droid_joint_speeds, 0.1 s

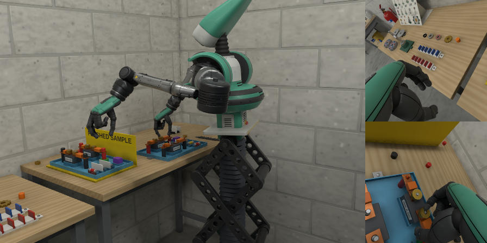R joints 107 42 -125 135 -136 58 -93, 345 -55 90, -8 -3 -100, 92 38 -9, 21, tips 15 21 124, 15 71 125, 6 44 74, -10 40 66, -21 39 60. L joints 108 120 -97 134 57 -80 59, 311 498 225, 0 0 -100, -71 -71 0, 36, tips 15 -21 125, 23 -72 126, 7 -72 126, -10 -40 66, -22 -39 59. Torso joints 327. Base. Camera -405 1478 502, 38 -90 -20, -92 -38 -3

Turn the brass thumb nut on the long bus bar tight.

[-0.58, -0.60, 0.46, -0.36, 0.42, 1.43, 1.94, 0.77, 0.000, 0.000, 0.000, 0.000, 0.000, 0.000, 0.000, 0.000, 0.000, 0.000, 0.000, 0.000, 0.000, 0.000, 0.000, -0.05, -0.02, -0.11, 0.05, -0.11, 0.05, 0.10, 0.63, 0.000, 0.000, 0.000, 0.000, 0.000, 0.000, 0.000, 0.000, 0.000, 0.000, 0.000, 0.000, 0.000, 0.000, 0.000, 0.039, 0.000, 0.000, 0.00]
